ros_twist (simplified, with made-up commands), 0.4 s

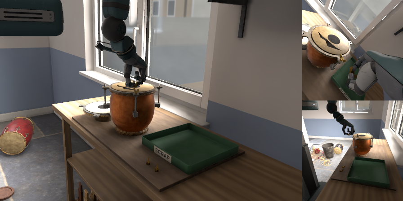R 441 104 1041, 0 1 -100, 98 22 0, 2, tips 18 34 106, 18 58 108, 6 44 63. Camera -34 -671 1274, 55 78 -30, 82 -57 4

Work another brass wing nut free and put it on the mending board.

twist: {linear: {x: -0.041, y: -0.142, z: -0.176}, angular: {x: -0.02, y: 0.01, z: -0.36}}
gripper: {position: 0.000}
thumb: {thumb_x: 0.000, thumb_y: 0.000, thumb_z: 0.000}
index: {index_x: 0.000, index_y: 0.000, index_z: 0.000}
middle: {middle_x: 0.000, middle_y: 0.000, middle_z: 0.000}
